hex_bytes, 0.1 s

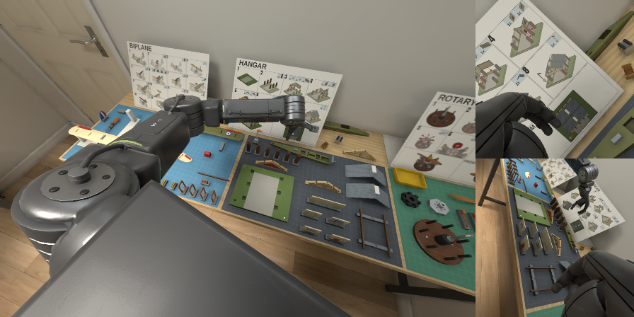R 510 386 -102, 0 100 0, -46 0 89, 28, tips 12 12 105, 13 67 105, 5 37 62, -9 34 55, -18 33 50. L 204 502 459, 0 100 0, -43 0 -90, 52, tips 12 -7 105, 20 -71 105, 5 -72 105, -8 -34 56, -18 -33 50. Base. Head 32 56. Camera 1429, 0 83 55, 100 0 0

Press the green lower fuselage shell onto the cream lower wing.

800800800800800800A778008008008008008008008008008008008008008008009317CF81A80F7EF7EF5BF800800800800800800800800800800800800800800800800800800800800
